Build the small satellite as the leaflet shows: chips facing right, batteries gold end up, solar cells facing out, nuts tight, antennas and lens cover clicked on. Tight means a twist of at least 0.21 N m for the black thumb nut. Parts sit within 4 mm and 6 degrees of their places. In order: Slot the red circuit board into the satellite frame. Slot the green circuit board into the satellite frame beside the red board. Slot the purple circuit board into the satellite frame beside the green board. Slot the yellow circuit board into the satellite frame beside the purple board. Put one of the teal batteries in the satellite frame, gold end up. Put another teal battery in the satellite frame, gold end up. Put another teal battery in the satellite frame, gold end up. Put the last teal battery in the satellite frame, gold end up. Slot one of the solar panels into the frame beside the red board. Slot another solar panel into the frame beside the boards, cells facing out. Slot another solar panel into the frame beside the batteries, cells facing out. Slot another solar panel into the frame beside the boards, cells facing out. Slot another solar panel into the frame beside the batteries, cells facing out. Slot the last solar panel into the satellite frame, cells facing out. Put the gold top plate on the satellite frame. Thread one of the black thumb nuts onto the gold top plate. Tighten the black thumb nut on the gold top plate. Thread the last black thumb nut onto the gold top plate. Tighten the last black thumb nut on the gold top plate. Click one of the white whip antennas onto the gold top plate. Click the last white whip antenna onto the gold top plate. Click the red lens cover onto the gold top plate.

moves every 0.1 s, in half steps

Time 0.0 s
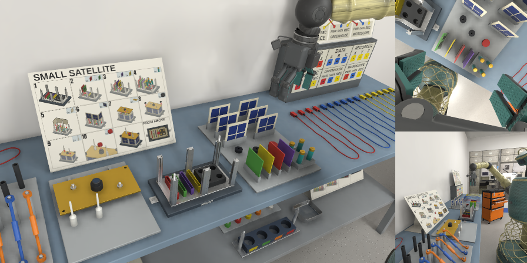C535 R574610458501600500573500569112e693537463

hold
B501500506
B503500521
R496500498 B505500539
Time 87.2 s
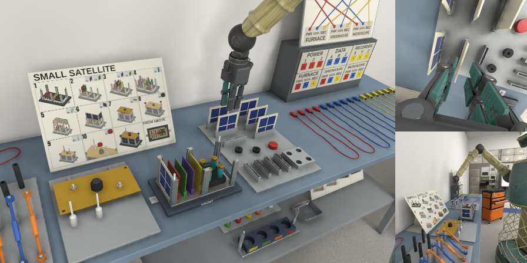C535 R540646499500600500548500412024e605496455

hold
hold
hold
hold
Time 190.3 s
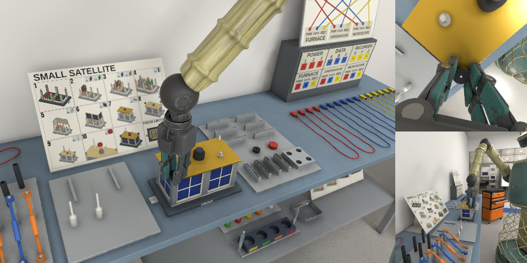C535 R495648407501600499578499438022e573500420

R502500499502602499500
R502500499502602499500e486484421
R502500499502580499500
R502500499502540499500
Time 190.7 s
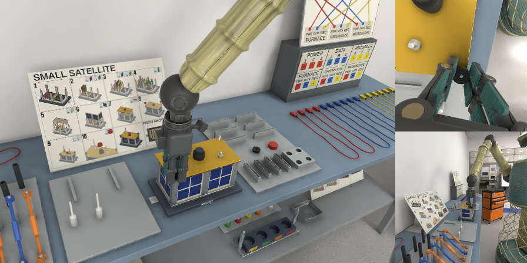C535 R495648407501600500527500404023e570496406

hold
R502500499500504500500
hold
R502500499500504500513
hold
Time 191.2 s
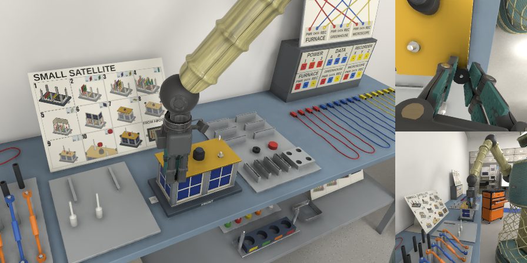C535 R495648407501600500525500403023e570496404

R502500499500502500500
hold
hold
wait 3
R500484500
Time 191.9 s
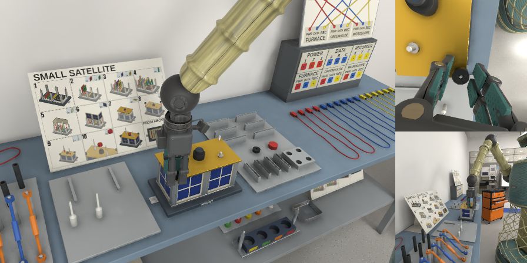C535 R495648407501600500524500403036e570496404

R500460500
R512448511500486500500e534468521
R535452532500462500500e551468555
R552468552500444500500e558474580
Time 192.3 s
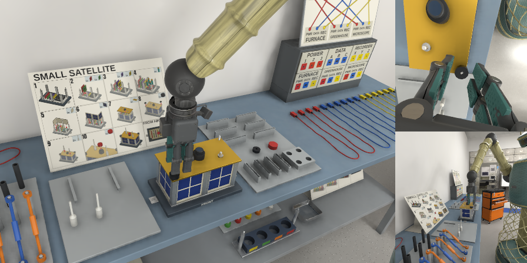C535 R497639409500600500532500405036e578490409

R560486561500434500500
R560496561499432498506
R562500560499432498500
R563500562500432500500e563504592
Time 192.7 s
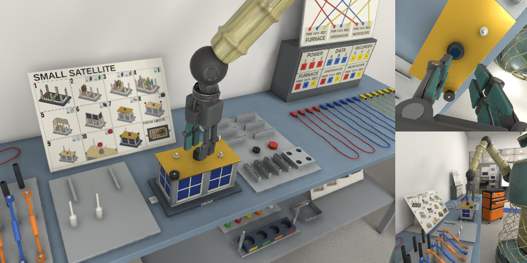C535 R512637424500600500578500437042e591488429

R563498562500432500500e568508592
R563498562502432499500e571512590
R560500561502432499500
R560500561500432500500
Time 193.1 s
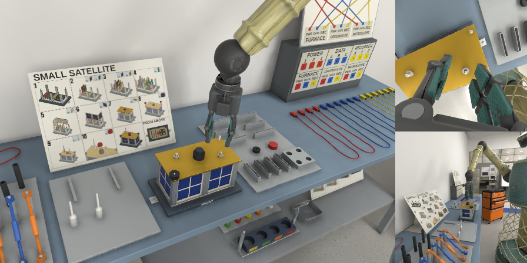C535 R526637437500600500599500486042e607490449

R563500562502432499500e580522582
R563500562502432499500
R562500560502432499500
R562498560502432499500e591534568
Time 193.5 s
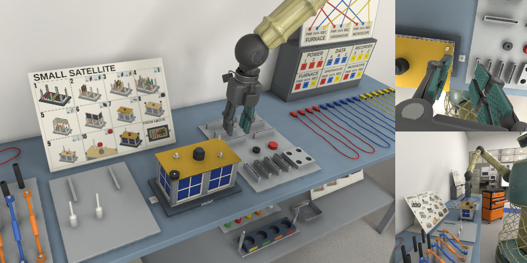C535 R538637450500600500595500531042e626495466

R560498561502432499500
R560502561499432498500
R562508560501432497500e590546556
R561520559502434499500
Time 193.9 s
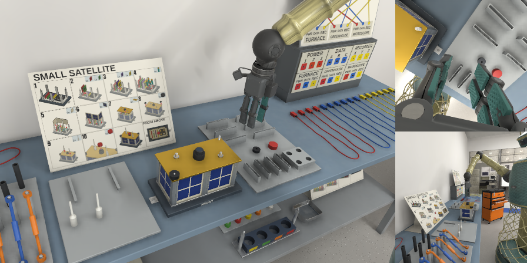C535 R554637465500600500561500579042e647505480

R557536556502436499500
R546554547502448499500
R530568533500464500500e516550533
R518578517500478500500e493546526
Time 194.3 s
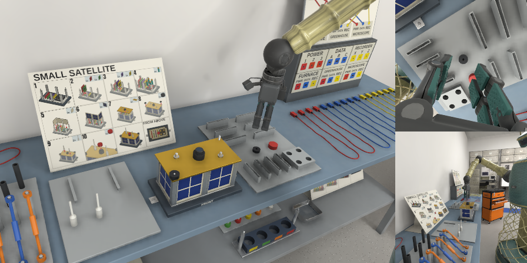C535 R564649475500600499526501597042e658516489

R510580508502490499500e471536518
R501570502502496499500e463528512
R499554498e468522509
R501534497
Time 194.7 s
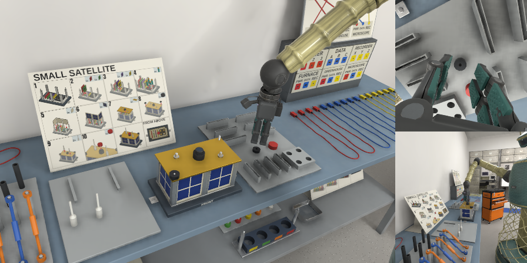C535 R566664476501600500521500598042e651523492

R501514497
hold
hold
R500498500
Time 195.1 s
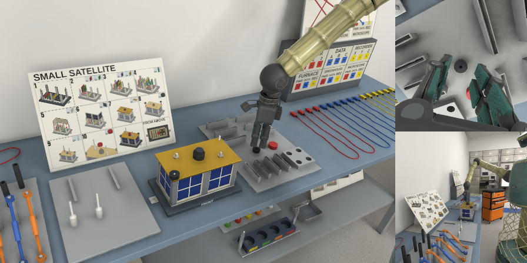C535 R566666476501600500521500598042e650524492

R500510500
R502530499
R501540497501500502500
R499538498e484520508
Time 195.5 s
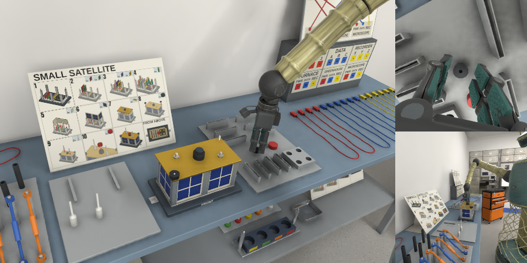C535 R566673476500600500521500598042e646526493

R502528499500500500460
R502512499500500500460
R499502498500500500460
R499498498
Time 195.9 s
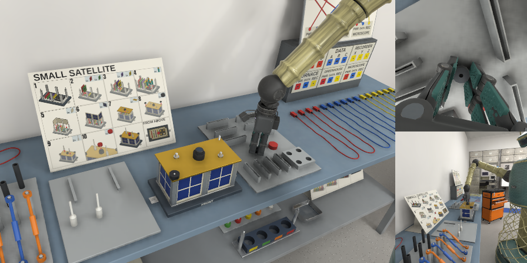C535 R566675476500600500521500598023e644528494

hold
hold
hold
hold
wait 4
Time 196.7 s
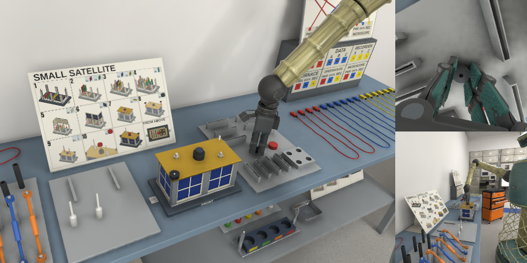C535 R566675476500600500521500598023e645528494

R500488500
R500470500
R499452498
R501440497e535474492
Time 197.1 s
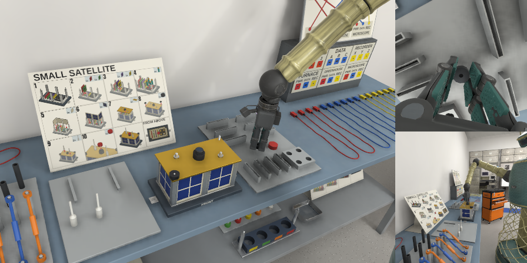C535 R566669476500600500521500598023e648525492

R501428497500500500500e546472490
R500412500e551464487
R500400500e553462483
R499396498e552462481
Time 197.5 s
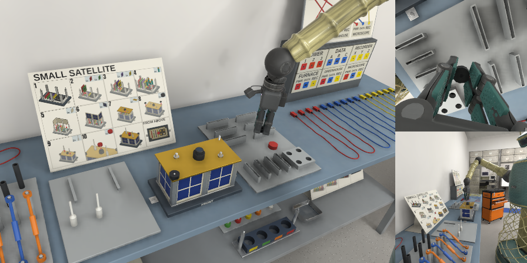C535 R566651476499600500521500598023e659517490

R493402493499488498500e541470483
R483412487499468498500e526480488
R473434484502450499500e506492494
R467460481502436499500e489502502
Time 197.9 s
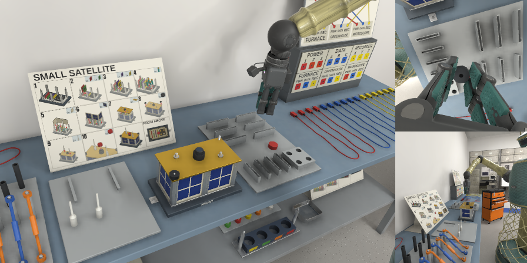C535 R563632474500600500499500600023e666513487

R466480479500432500500e477510505
R466490479500432500500e474514507
R466496479500432500500e473518510
R464498478500432500500e470518509
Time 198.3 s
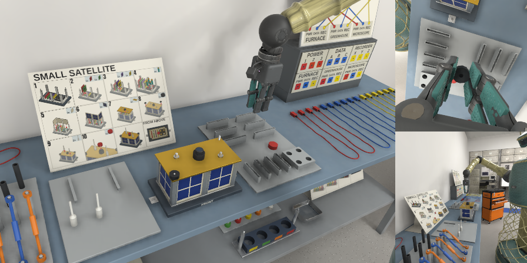C535 R555629469500600500449500586023e660515488

R464500478500432500500e469516508
R464500478501432502500e469516508
R467500478501430502500e471516507
R467500478500430500500e470516505
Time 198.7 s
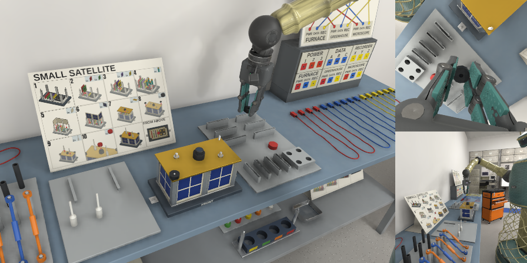C535 R548629465500600501412500548023e653519490

R467500478500432500500e470516505
R466500479500432500500e470516505
R467500478500432500500e470516505
R467500478500432500500e469516503
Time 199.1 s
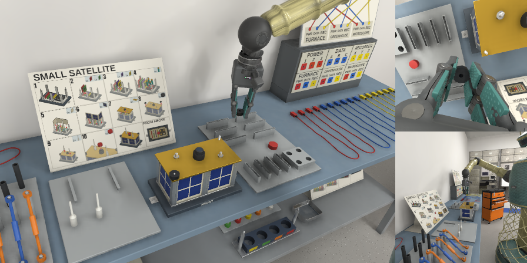C535 R540629460501600500400501497023e645522491

R466500479500432500500e468514501
R466502479500432500500e468516501
R466502476499432503500e468516501
R467506478498434501500e468518501
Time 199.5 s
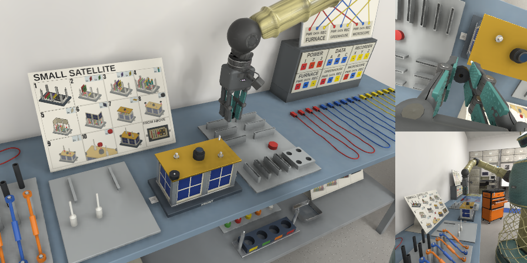C535 R533629456500600500415500447023e638526491

R472510482500442500500e471520502
R479518485500456500500
R486516490501472502500
hold
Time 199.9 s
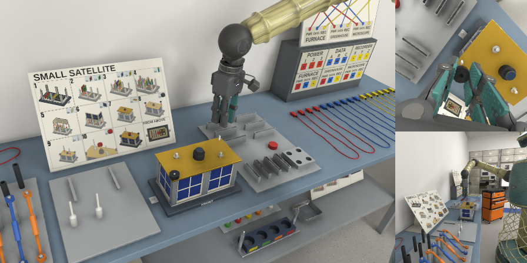C535 R528633453500600500438500422023e632529491

R500500500
hold
R500500500
R499512498
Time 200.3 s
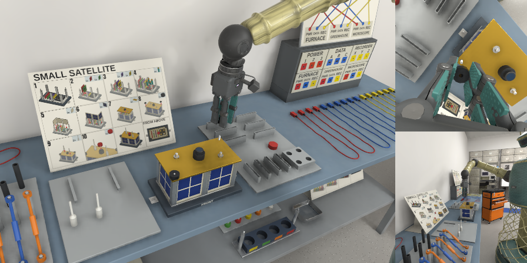C535 R528633453500600500439500421023e632529491

R501530497499500498500
R502544499
R500546500e487522506
R502538499e490520506
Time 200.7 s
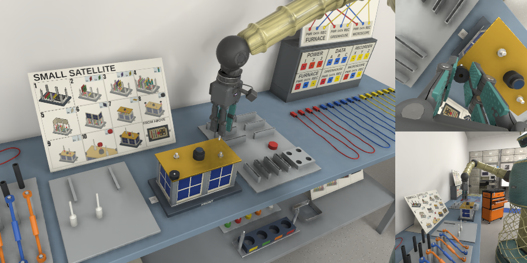C535 R528641453501600500439500421023e629533492

R501524497e493512504
R499518498
R499518498
R500514500
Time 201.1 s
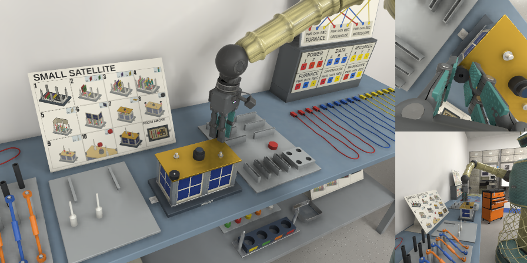C535 R528646452501600500439500421023e627535492

hold
hold
R500504500500542500500
R500506500500586500500e494484490
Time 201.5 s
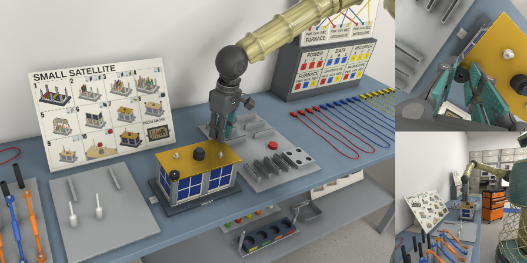C535 R528646452500600500429500430023e627534492

R500506500500600500500
R500504500500602500500e489478486
R500506500500602500500
R500506500500602500500e487474482
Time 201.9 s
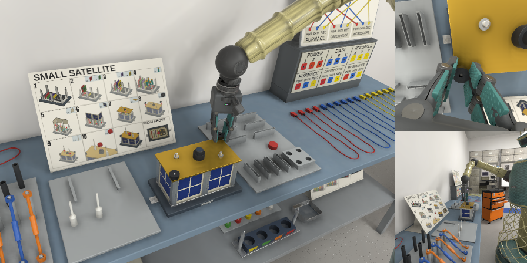C535 R528646453500600500400500498022e625528489

R500506500500604500500
R500506500500606500500e484470479
R500506500499608498500
R500506500499608498500e480466472
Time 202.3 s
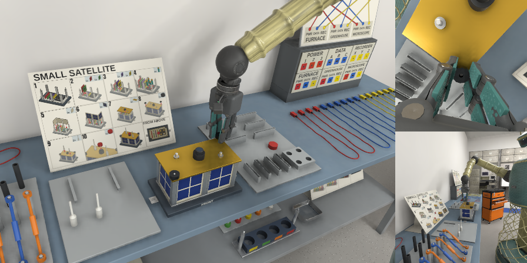C535 R528646453500600500429500571023e622521484

R499506498500608500500
R501506497500608500500e479462466
R499506498499606498500
R500506500499606498500e472462459
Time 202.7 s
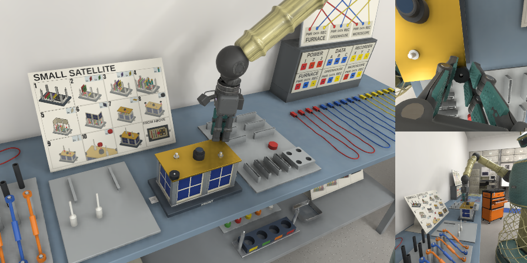C535 R528646453500600500503500600022e618513476

R501506497499608498500e469460455
R501506497499608498500e466460450
R501506497499608498500e463460445
R501506497499608498500
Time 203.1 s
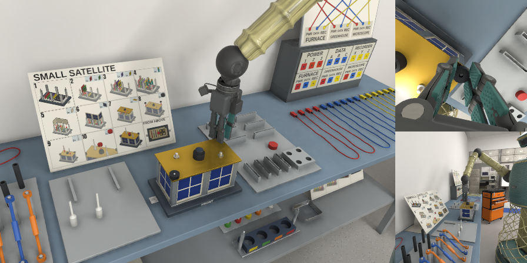C535 R528646453500600500575500566022e611503466

R501506497499606498500e459462439
R501506497501608497500e458466437
R501506497501608497500
R501506497500606500500
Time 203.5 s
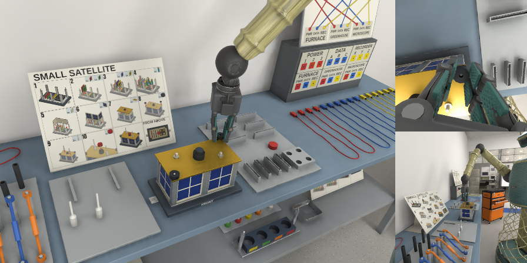C535 R528646453500600500600500492022e603495452

R501506497502608499500e456476426
R501506497501608497500
R502506499499574498500
R501506497500530500500
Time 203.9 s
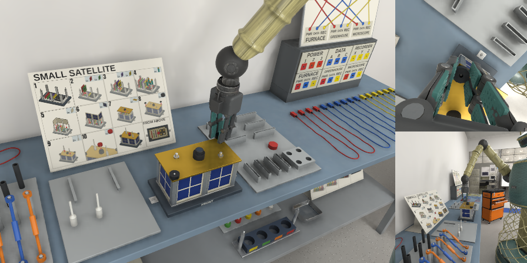C535 R528646453500600500570500428022e595490438

R502506499500508500500
hold
R499506498499500498513
hold
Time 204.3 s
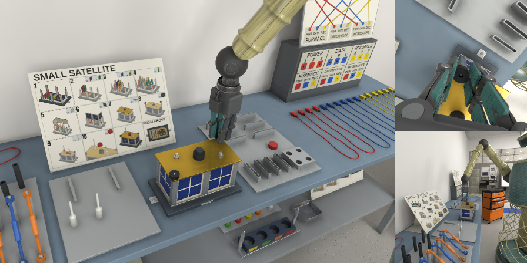C535 R528647452500600500567500426027e595490438

R500504500500500500500
hold
hold
R499500498500470500500
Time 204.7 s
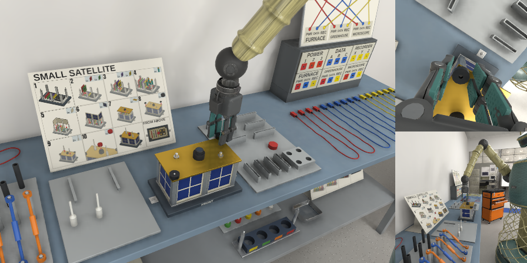C535 R528647453500600500567500426036e594491438

R499500498500426500500e526514548
R501500502500402500500
R503498501500398500500e539526570
R499498498500400500500
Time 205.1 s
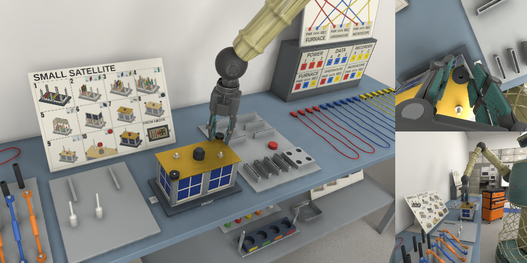C535 R528647453501600500599499483036e601494450

R499500498500398500500e538534568
R500500500500398500500
R500500500498400501500e538540564
R500500500498398501500e537544562
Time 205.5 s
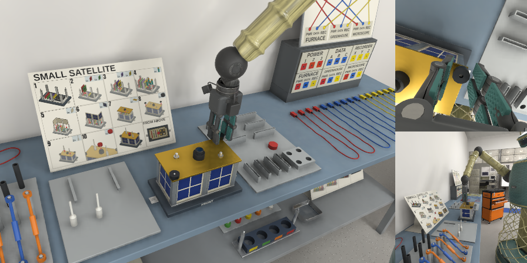C535 R528647452501600500582500558036e610502464

R500500500500398500500e534544557
R499500498500398500500
R499500498500398500500e526542545
R502500499500398500500
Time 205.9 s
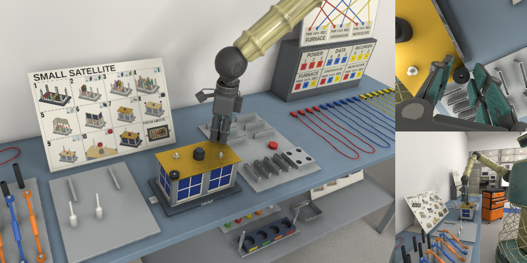C535 R528647452501600500517500599036e616512475

R500500500501398502500e525540539
R499500498501398502500
R499500498500398500500e520540532
R500500500500398500500
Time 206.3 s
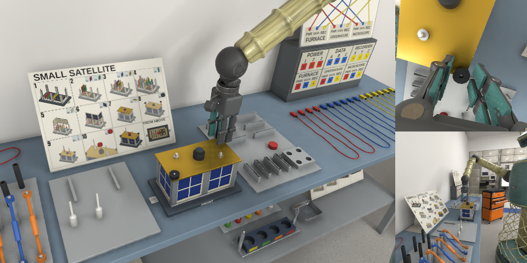C535 R528647452500600500442500582036e621520483

R500500500500398500500e517536527
R502500499500400500500
R500500500500398500500e514532522
R499500498500398500500
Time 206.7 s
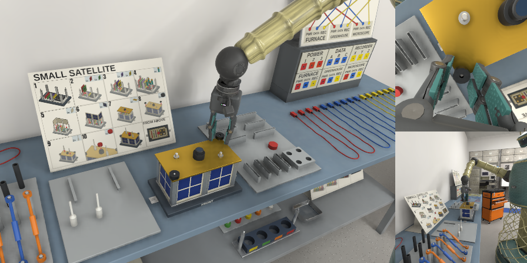C535 R528647453501600500401501517036e624528488

R500500500500398500500e511530517
R502500499500398500500
R499500498500400500500e510528515
R499500498500430500500
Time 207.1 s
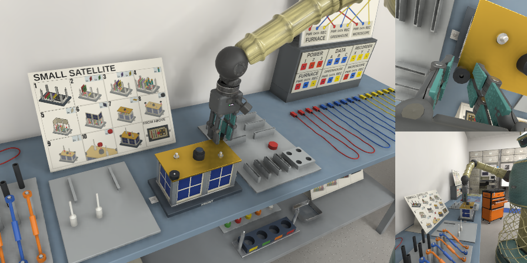C535 R528647452501600500418501443036e627534492

R499500498500470500500
R500500500500494500500
R500500500500500500464
hold
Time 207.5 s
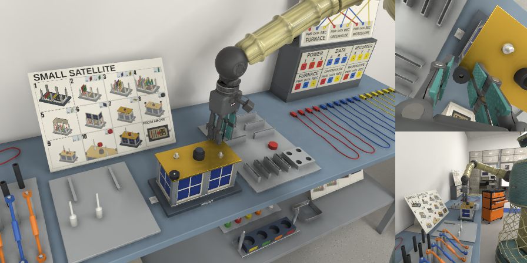C535 R528647453501600500426501432033e627535492

hold
hold
R502500499500502500500
R502500499500532500500
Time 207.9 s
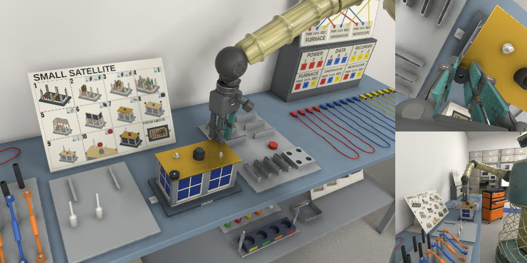C535 R528647453501600500426500433022e627535492

R502500499500574500500e495484492
R502500499500596500500
R502500499500602500500e490474485
R502500499500604500500
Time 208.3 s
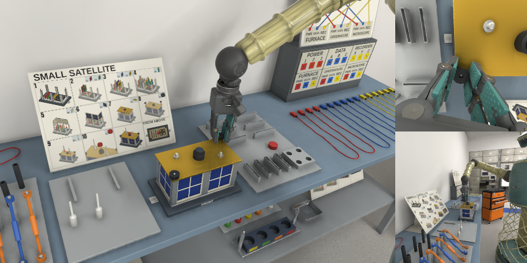C535 R528647453500600500402500481022e626530490

R499500498499604498500e487472482
R499500498499604498500
R502500499500606500500e486468478
R502500499500606500500
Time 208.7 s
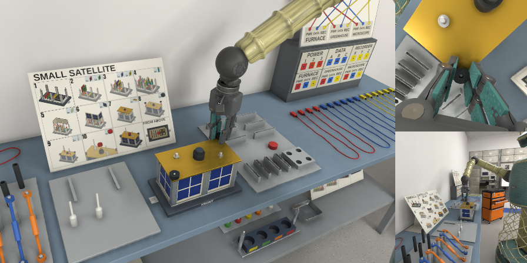C535 R528647453500600500424500565022e623523485

R500500500499606498500e482464471
R499500498499608498500e478464469
R499500498499608498500
R499500498499606498500e475460461
